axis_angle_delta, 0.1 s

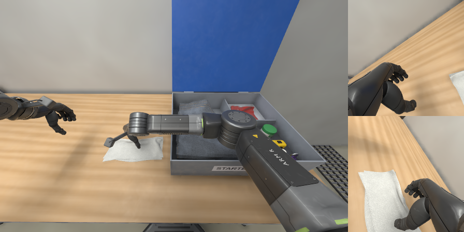R 455 199 49, 1 1 -100, 75 66 2, 72, tips 15 3 125, 21 90 125, 4 91 125, -13 90 122, -28 93 108. L 449 445 167, 0 0 -100, -99 -17 0, 59, tips 15 -10 124, 21 -84 125, 4 -84 126, -12 -85 122, -28 -87 109. Base. Head 0 38. Camera 126 4 527, 72 0 -69, 0 -100 0

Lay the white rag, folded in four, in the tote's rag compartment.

right position: -0.4 0.0 0.0; rotation: 0.04 0.01 1.00 7.9; thumb: 0.0 0.0 0.0; index: 0.0 0.0 0.0; middle: 0.0 0.0 0.0; ring: 0.0 0.0 0.0; little: 0.0 0.0 0.0
left position: 0.0 0.0 0.0; gripper: 6.0; thumb: 0.0 0.0 0.0; index: 0.0 0.0 0.0; middle: 0.0 0.0 0.0; ring: 0.0 0.0 0.0; little: 0.0 0.0 0.0
base: 0.0 0.0 0.0
head: 0.1 0.0
